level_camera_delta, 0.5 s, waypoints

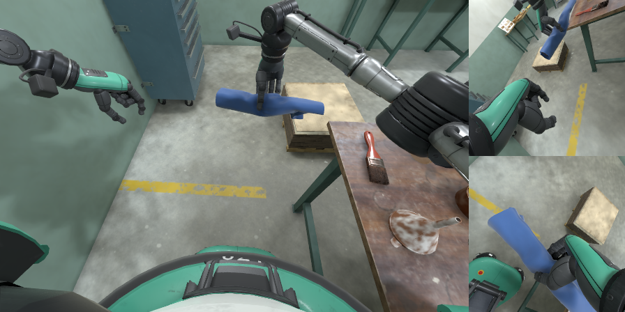R 80 373 437, -5 82 -57, 7 57 82, 24, tips 21 19 124, 20 62 127, 3 56 126, -12 54 122, -28 52 110. L -277 333 352, 0 100 -1, -76 0 -65, 20, tips 15 -22 124, 16 -72 125, 6 -43 74, -10 -41 66, -21 -39 60. Base. Head 4 52. Camera 526, 0 83 55, 100 1 0

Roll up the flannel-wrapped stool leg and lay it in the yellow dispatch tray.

R500499500500500500485t498535490i500478492m501489495r501496498l501499499 L500500499500500500499t500500500i500500500m500500500r500500500l501500499 B509500499
